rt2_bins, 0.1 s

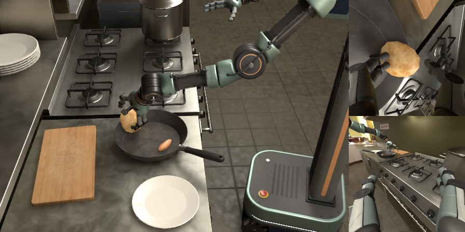R 486 -350 172, 46 88 -13, 89 -45 10, 126, tips 0 -75 146, 12 74 147, -12 74 147. L 683 368 60, 52 -28 -81, 71 -38 59, 74, tips 0 46 146, 12 -45 146, -12 -45 147. Camera 194 1445 974, 22 -75 -62, -96 -27 -1

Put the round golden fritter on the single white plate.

0 128 128 124 128 128 128 0 128 128 128 128 128 128 128 128 128 128 128 128 128 128 128 106 128 128 128 128 128 128 128 128 128
